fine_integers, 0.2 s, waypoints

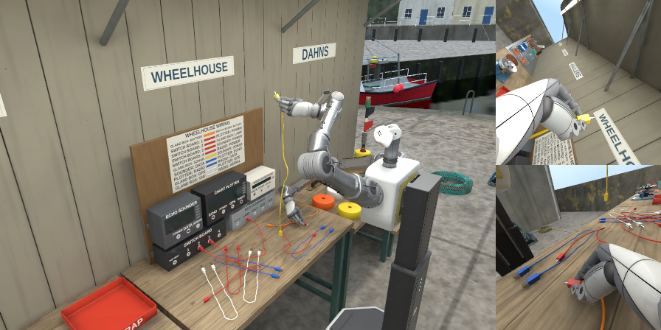R 514 19 21, -62 -24 -74, -36 93 0, 0, tips 17 40 133, 17 64 136, 7 49 67, -11 47 60. L 439 369 849, 98 1 21, 1 -100 0, 1, tips 17 -38 133, 17 -63 135, 7 -48 67, -11 -46 60. Base. Camera -483 1583 1168, 63 -68 -38, -74 -67 -3
51420,1871,2058,4386,-23752,1717,39,1686,3986,13331,1687,6395,13564,740,4896,6734,-1080,4680,6043,43898,36852,84909,-19694,-182,-24362,88,1662,-3844,13337,1744,-6262,13451,725,-4843,6736,-1085,-4640,6021,0,0,0

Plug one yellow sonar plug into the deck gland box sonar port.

51409,1880,2049,4385,-23754,1718,0,2177,7715,11407,2574,2339,11298,733,4812,6786,-1079,4687,6045,43882,36865,84918,-19694,-185,-24364,26,1865,-7556,11533,2442,-2542,11349,721,-4846,6732,-1082,-4577,6030,5,-2,0
